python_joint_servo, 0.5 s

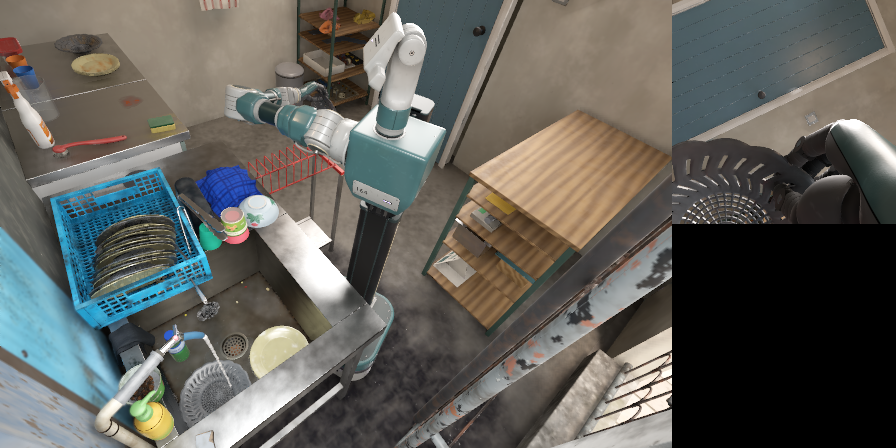R joints -35 81 -122 75 -19 31 -88, -471 -483 448, -54 52 -66, -80 -8 59, 0, tips 17 56 120, 21 67 124, 4 66 124, -12 63 121, -28 66 109. Torso joints 733. Base. Camera 771 194 1251, -61 -26 -75, -48 87 9
arm.servo_j([-0.616, 1.411, -2.125, 1.309, -0.340, 0.548, -1.528])
arm.gripper.move(0.000)
arm.move_thumb(0.017, 0.056, 0.120)
arm.move_index(0.021, 0.067, 0.124)
arm.move_middle(0.004, 0.066, 0.124)
arm.move_ring(-0.012, 0.063, 0.121)
arm.move_little(-0.028, 0.066, 0.109)
torso.move(0.733)
base.move(0.000, 0.000, 0.000)

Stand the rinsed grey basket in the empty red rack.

arm.servo_j([-0.573, 1.331, -2.106, 1.229, -0.358, 0.568, -1.441])
arm.move_thumb(0.017, 0.067, 0.112)
arm.move_index(0.020, 0.054, 0.120)
arm.move_middle(0.004, 0.061, 0.123)
arm.move_ring(-0.012, 0.062, 0.120)
